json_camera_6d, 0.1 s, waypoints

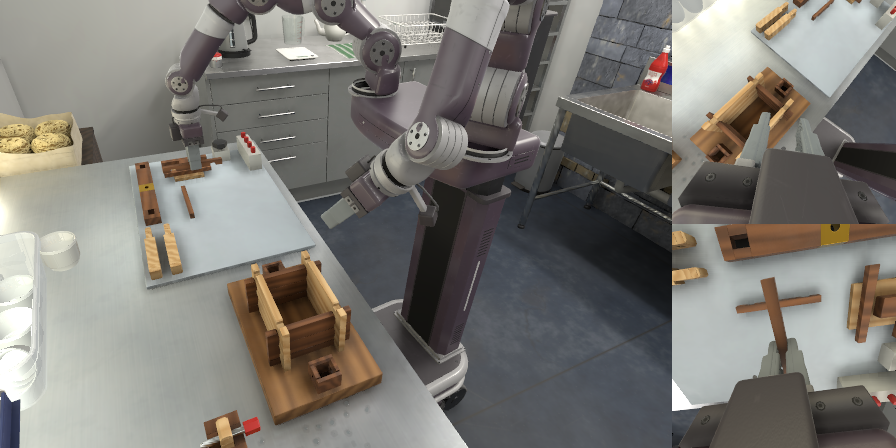R -381 -163 1142, -5 81 58, -46 -54 70, 11. L 4 -20 721, -57 40 72, 54 -47 70, 36. Base. Camera 673, 4 -81 -58
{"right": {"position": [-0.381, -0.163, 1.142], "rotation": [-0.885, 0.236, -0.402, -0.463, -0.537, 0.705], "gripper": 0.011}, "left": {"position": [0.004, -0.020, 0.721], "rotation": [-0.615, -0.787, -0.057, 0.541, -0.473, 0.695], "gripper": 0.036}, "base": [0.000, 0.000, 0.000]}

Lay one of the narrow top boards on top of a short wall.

{"right": {"position": [-0.380, -0.179, 1.130], "rotation": [-0.998, -0.009, -0.065, -0.048, -0.585, 0.809], "gripper": 0.000}, "left": {"position": [0.004, -0.021, 0.719], "rotation": [-0.613, -0.787, -0.069, 0.537, -0.479, 0.695], "gripper": 0.036}, "base": [0.000, 0.000, -0.001]}
